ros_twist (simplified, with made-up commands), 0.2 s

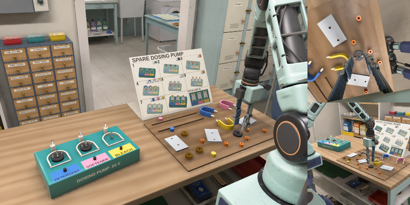R 423 -256 67, 0 1 -100, -100 4 0, 38. Base. Camera -208 512 635, 78 -43 -46, -47 -88 3

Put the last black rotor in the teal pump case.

twist: {linear: {x: 0.002, y: 0.008, z: -0.031}, angular: {x: 0.00, y: 0.00, z: 0.00}}
gripper: {position: 0.038}
cmd_vel: {linear: {x: 0.000, y: 0.000}, angular: {z: 0.00}}
